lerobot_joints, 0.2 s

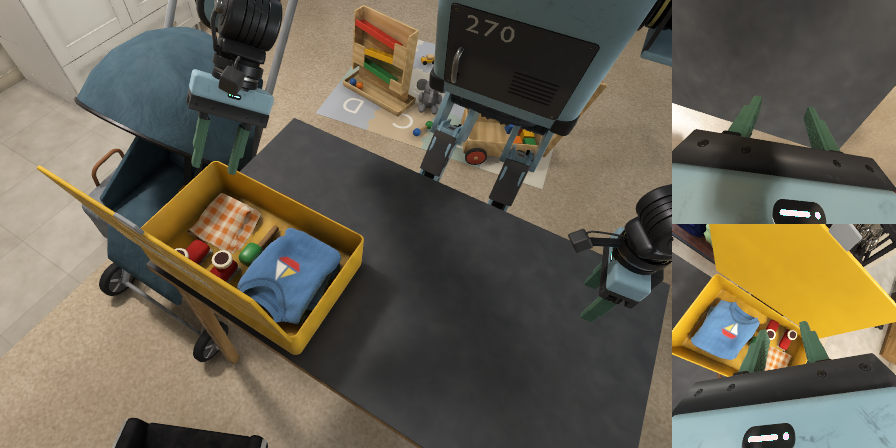R joints 99 54 -72 105 57 -75 3, 608 -296 334, 62 0 -79, 58 -67 46, 43. L joints 112 63 -116 122 -107 67 -23, 405 303 151, 9 0 -100, -99 -9 -9, 60. Torso joints 459. Base. Camera 888 90 806, -48 -30 -82, -52 85 0
{"right_j1.pos": 98.9, "right_j2.pos": 54.4, "right_j3.pos": -71.9, "right_j4.pos": 105.1, "right_j5.pos": 57.1, "right_j6.pos": -75.4, "right_j7.pos": 2.8, "right_grip.pos": 39, "left_j1.pos": 112.4, "left_j2.pos": 63.3, "left_j3.pos": -115.6, "left_j4.pos": 121.8, "left_j5.pos": -106.8, "left_j6.pos": 67.1, "left_j7.pos": -22.8, "left_grip.pos": 55, "t1.pos": 458.9, "forward.pos": 0.0, "left.pos": 0.0, "turn_left.pos": 0.0}

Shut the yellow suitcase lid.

{"right_j1.pos": 101.9, "right_j2.pos": 52.1, "right_j3.pos": -72.5, "right_j4.pos": 101.0, "right_j5.pos": 58.1, "right_j6.pos": -75.7, "right_j7.pos": -8.2, "right_grip.pos": 39, "left_j1.pos": 112.4, "left_j2.pos": 63.4, "left_j3.pos": -115.6, "left_j4.pos": 121.8, "left_j5.pos": -106.8, "left_j6.pos": 67.1, "left_j7.pos": -22.8, "left_grip.pos": 55, "t1.pos": 458.9, "forward.pos": -0.1, "left.pos": -0.1, "turn_left.pos": 0.0}
